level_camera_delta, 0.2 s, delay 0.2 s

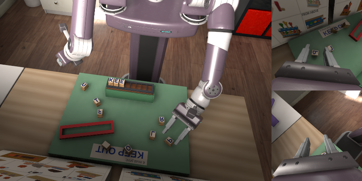R -254 582 572, -47 75 46, 70 0 71, 48. L 168 676 289, -49 72 -49, -70 0 71, 48. Base. Camera 765, 4 81 59, 100 -5 0

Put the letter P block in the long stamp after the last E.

R500500500 L500505499500499500500 B500500500
